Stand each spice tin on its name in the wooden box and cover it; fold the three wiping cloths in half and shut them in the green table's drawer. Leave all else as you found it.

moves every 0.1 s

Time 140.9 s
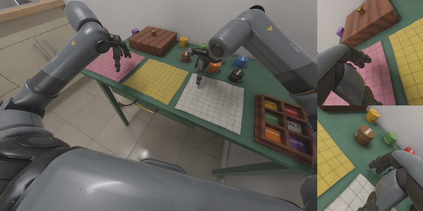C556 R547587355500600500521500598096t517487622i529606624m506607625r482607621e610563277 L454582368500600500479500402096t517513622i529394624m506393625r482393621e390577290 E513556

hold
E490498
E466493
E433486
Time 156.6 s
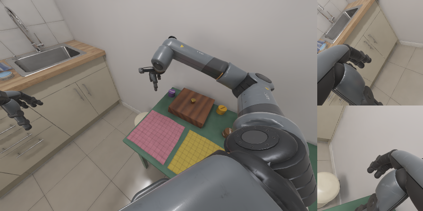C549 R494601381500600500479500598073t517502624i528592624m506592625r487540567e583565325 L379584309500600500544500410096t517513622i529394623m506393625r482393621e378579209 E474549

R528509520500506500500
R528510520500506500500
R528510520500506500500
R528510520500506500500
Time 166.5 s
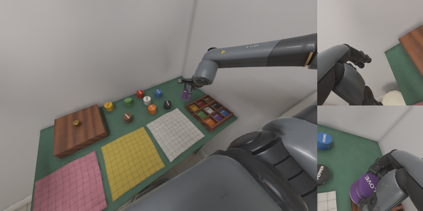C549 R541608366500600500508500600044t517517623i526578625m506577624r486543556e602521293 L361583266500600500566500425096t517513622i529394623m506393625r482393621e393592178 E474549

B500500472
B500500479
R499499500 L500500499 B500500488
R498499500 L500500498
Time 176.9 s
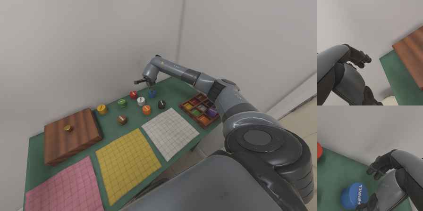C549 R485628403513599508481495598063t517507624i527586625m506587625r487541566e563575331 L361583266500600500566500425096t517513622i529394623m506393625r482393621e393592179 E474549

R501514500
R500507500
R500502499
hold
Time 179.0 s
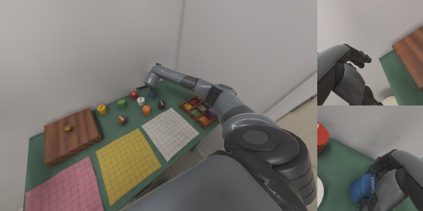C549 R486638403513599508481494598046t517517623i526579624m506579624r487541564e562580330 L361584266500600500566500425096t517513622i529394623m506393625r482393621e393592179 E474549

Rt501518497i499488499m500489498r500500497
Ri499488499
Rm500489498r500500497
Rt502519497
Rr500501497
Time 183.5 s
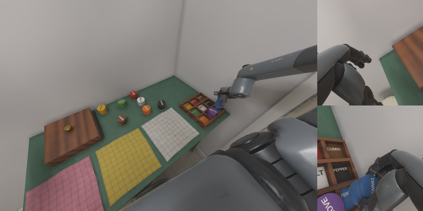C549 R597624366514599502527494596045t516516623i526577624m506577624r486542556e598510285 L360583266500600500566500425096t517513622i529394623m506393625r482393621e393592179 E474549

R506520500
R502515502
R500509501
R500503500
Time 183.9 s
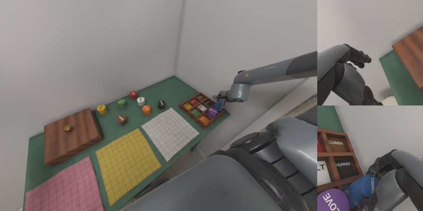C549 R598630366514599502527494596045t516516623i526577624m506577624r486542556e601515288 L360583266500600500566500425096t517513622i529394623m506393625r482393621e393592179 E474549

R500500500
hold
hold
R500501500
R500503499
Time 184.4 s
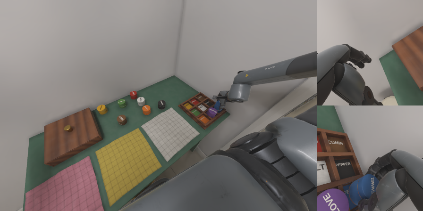C549 R598630366514599502527494596045t516516623i526577624m506577624r486542556e601515288 L360583266500600500566500425096t517513622i529394623m506393625r482393621e393592179 E474549

R500504499
R500505499
R500505499t503520497m500491499
R500505500
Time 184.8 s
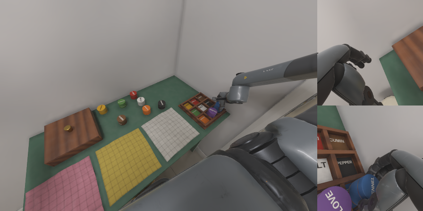C549 R598632366515599502527494596045t516516623i526577624m506577624r486542556e602517289 L360583266500600500566500425096t517513622i529394623m506393625r482393621e393592179 E474549

R499505500
R499505500
R500505499
R500505499
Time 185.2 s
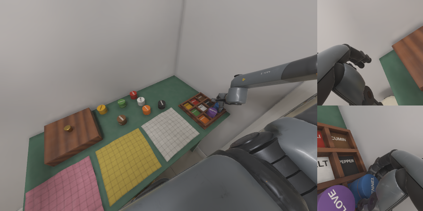C549 R598634366514599502527494596045t517516624i526578625m506577625r486542556e603519290 L360583266500600500566500425096t517513622i529394623m506393625r482393621e393592179 E474549

R500505500
R499505500
R500499500
hold
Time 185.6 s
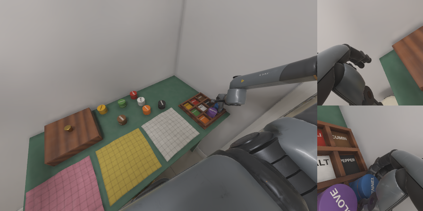C549 R598635366515599502527494596045t517516624i526578625m506577625r486542556e603520290 L361583266500600500566500425096t517513622i529394623m506393625r482393621e393592179 E474549

R500500500
hold
hold
hold
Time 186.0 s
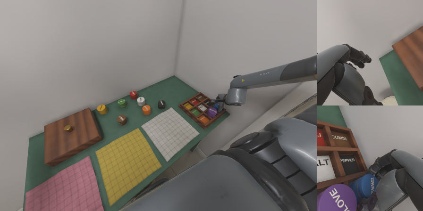C549 R598635366515599502527494596045t517516624i526578625m506577625r486542556e603519290 L360583266500600500566500425096t517513622i529394623m506393625r482393621e393592179 E474549

Rt501515498i499492499m500493498
Rt500505500i500497500m500498500
Rt500499500i500501500m500501500
Rt500499500i500501500
Rt500499500i500502500m500502500
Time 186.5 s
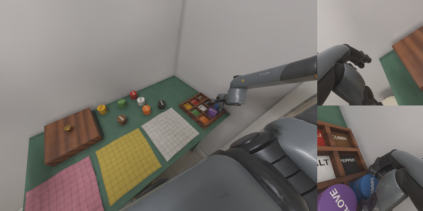C549 R598635366514599502527494596050t517513624i527580625m506579625r486542556e603519290 L360583266500600500566500425096t517513622i529394623m506393625r482393621e393592179 E474549

Rt500498500i500502500m500502500
Rt500495500i501506500m500506500r500499502
R500500500t500492500i501507500m500508500r500499505
Rt500494500i500505500m500506500r500500506
Rt500497500r500499506
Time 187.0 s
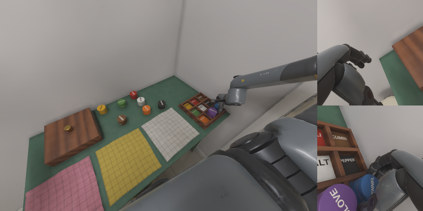C549 R598635366514599502527494596063t517507624i527586625m506586625r487542561e603519290 L360583266500600500566500425096t517513622i529394623m506393625r482393621e393592179 E474549

Rr500499505
Rr500499504
hold
hold
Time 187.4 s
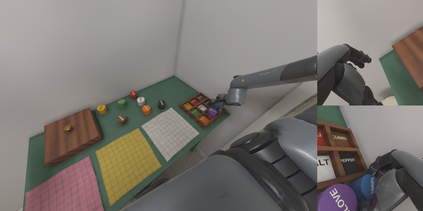C549 R598635366514599502527494596064t517506624i527586625m506587625r487540566e603519290 L360583266500600500566500425096t517513622i529394623m506393625r482393621e393592179 E474549

R500495500r500500501
R500489500
R500481500
R498477500
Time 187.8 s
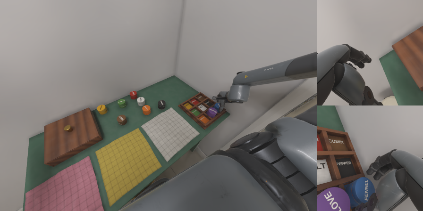C549 R598629366515599502527494596064t517506624i527586625m506587625r487540567e601516288 L360583266500600500566500425096t517513622i529394623m506393625r482393621e393592179 E474549

R493477501
R486481501500499500500
R477488502500497500500
R471495504500496500500
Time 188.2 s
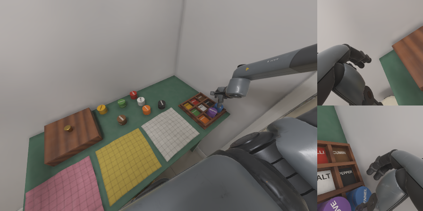C549 R590622367515599503524494597064t517506624i527586625m506587625r487540567e599511286 L361583266500600500566500425096t517513622i529394623m506393625r482393621e393592179 E474549

R467500504499496500500
R466500504499496500500
R465500503500496500500
R466500504500496500500
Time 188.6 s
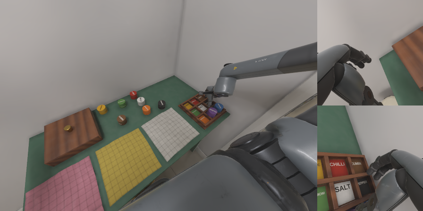C549 R575622368515599503519494598064t517506624i527586625m506587625r487540567e601515288 L360583266500600500566500425096t517513622i529394623m506393625r482393621e393592179 E474549

R466500504500496500500
R465500504500496500500
R466500504500496501500
R466500503500496500500
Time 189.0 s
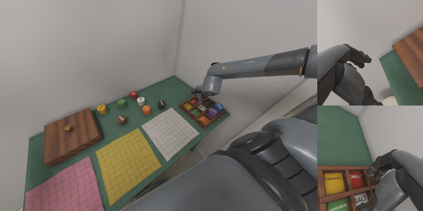C549 R560622370514599503513495599064t517506624i527586625m506587625r487540567e604524293 L360583266500600500566500425096t517513622i529394623m506393625r482393621e393592179 E474549

R466500503500496500500
R465500504500495500500
R466501504500495500500
R466501504500496500500
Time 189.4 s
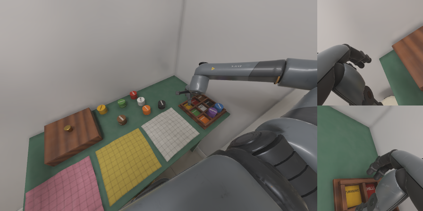C549 R545623371515599504506495600064t517506624i527586625m506587625r487540567e606538300 L360583266500600500566500425096t517513622i529394623m506393625r482393621e393592179 E474549

R465500504500496500500
R465500503500496500500
R465500503500496500500
R466500503501496500500
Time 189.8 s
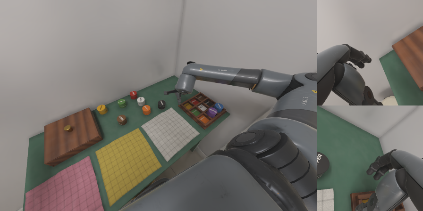C549 R529622373514599505500495600064t517506624i527586625m506587625r487540567e603554308 L361583266500600500566500425096t517513622i529394623m506393625r482393621e393592179 E474549

R466500504501496500500
R465500504500496500500
R466500503500496500500
R467501503500496501500
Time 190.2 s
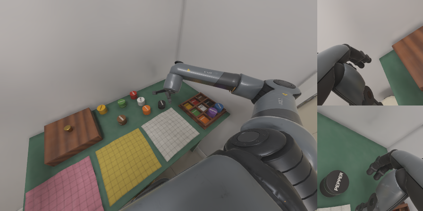C549 R514623374514599506494495600064t517506624i527586625m506587625r487540567e595565316 L361583266500600500566500425096t517513622i529394623m506393625r482393621e393592179 E474549

R469503503500496501500
R474507503500496500500
R483514501
R493520500
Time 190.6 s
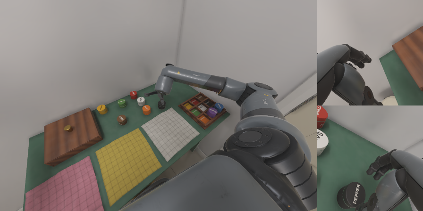C549 R505627375514599506490495599064t517506624i527586625m506587625r487540567e587571321 L361583266500600500566500425096t517513622i529394623m506393625r482393621e394592179 E474549

R499518500
R500513500
R500506500
hold
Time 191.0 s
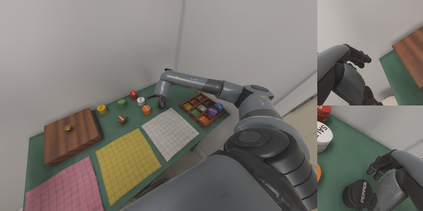C549 R504632375514599506490495599064t517506624i527586625m506587625r487540567e586574321 L360583266500600500566500425096t517513622i529394623m506393625r482393621e393592179 E474549

hold
R500506500
R500512500
R501515500
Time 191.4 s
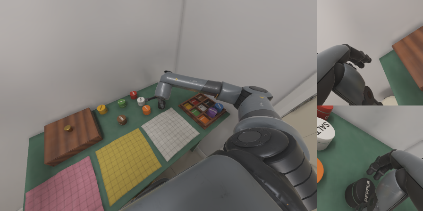C549 R504635375513599506490495599064t517506624i527586625m506587625r487540567e586575321 L360583266500600500566500425096t517513622i529394623m506393625r482393621e393592179 E474549

R501513500
R500508500
hold
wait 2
Rt500505500i499495500m500494500
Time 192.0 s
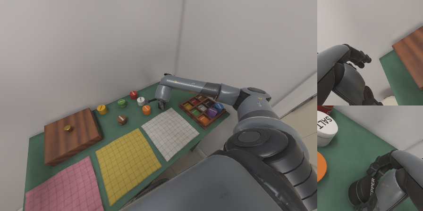C549 R505638375514599506490495599064t517506624i527586625m506587625r487540567e585576321 L361583266500600500566500425096t517513622i529394623m506393625r482393621e393592179 E474549

Rt500510500i499489500m500489500
Rt500511500i499488500m500488500
Rt500499500i500501500m500500499
Rt501502500i500502500m500501499r500500499
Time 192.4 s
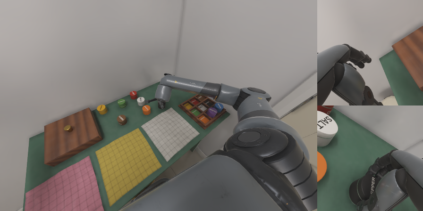C549 R505638375514599506490495599048t517513624i526578625m506577625r487540567e585576321 L361583266500600500566500425096t517513622i529394623m506393625r482393621e393592179 E474549

Rt501510498i500498499m500498498r500500497
Rt501521497i499489499m500489498
Rr500500497
Rt501518497i499488499m500488498r500500497
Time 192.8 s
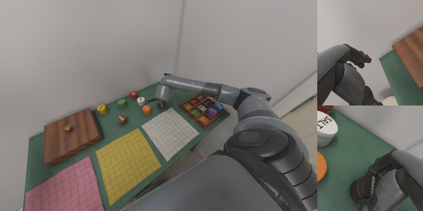C549 R505638375514599506490495599045t517516623i526578625m506577624r487540564e585576321 L361583266500600500566500425096t517513622i529394623m506393625r482393621e393592179 E474549

Rt501519497r500500497
Rr500500497
Rr500500497
hold
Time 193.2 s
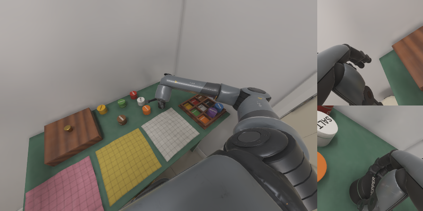C549 R505638375513599506490495599045t516515624i526577625m506576624r487541560e585576321 L361583266500600500566500425096t517513622i529394623m506393625r482393621e393592179 E474549

R500497499t502520496r500501497
R500492499
R500486500
R500479501r500501499
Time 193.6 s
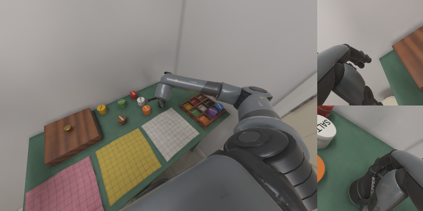C549 R505635375513599506490495599045t517515623i526577625m506576624r487541557e586575321 L361583266500600500566500425096t517513622i529394623m506393625r482393621e393592179 E474549

R500473500
R501470500
R505472500
R512478501500502500500
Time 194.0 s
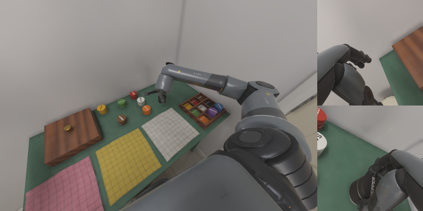C549 R506623375513599506490495599045t517515623i526577625m506576624r486542557e588569321 L361583266500600500566500425096t517513622i529394623m506393625r482393621e393592179 E474549

R520486501500503500500
R528494501500504500500
R532499501500504500500
R533500501500504500500
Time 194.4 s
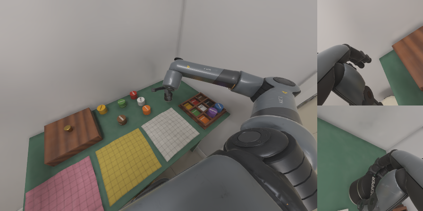C549 R517619376514599506495495600045t517515623i526577625m506576624r486542557e595562316 L360583266500600500566500425096t517513622i529394623m506393625r482393621e393592179 E474549

R534500501500505500500
R533500502500505500500
R533500501499504500500
R534499501499504499500
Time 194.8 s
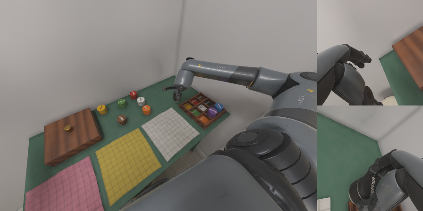C549 R531620376514599505502495600045t517515623i526577625m506576624r486542557e602553309 L360583266500600500566500425096t517513622i529394623m506393625r482393621e393592179 E474549

R533499501500505499500
R533500501500505500500
R533500501500505500500
R534499501500505500500
